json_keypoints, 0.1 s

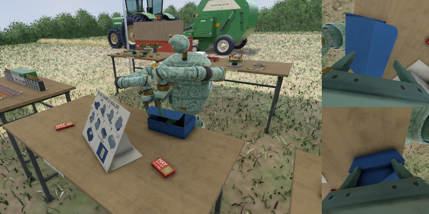R 494 -112 91, 4 24 -97, -99 16 0, 89. L 607 19 190, -19 3 -98, 97 -16 -19, 110. Base. Camera 1479 347 623, -84 -35 -42, -37 93 -4
{"right": {"points": [489.1, -141.1, 207.5, 547.7, -120.7, 91.1, 439.8, -103.2, 91.2]}, "left": {"points": [629.9, 15.4, 307.4, 669.9, 8.9, 177.1, 544.4, 29.8, 202.1]}, "base": [0.0, 0.0, 0.000]}

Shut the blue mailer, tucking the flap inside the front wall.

{"right": {"points": [491.3, -140.8, 201.1, 549.8, -121.1, 84.5, 441.6, -103.5, 84.8]}, "left": {"points": [628.5, 15.6, 293.8, 668.4, 9.2, 163.5, 542.9, 30.1, 188.6]}, "base": [0.0, -0.1, 0.000]}
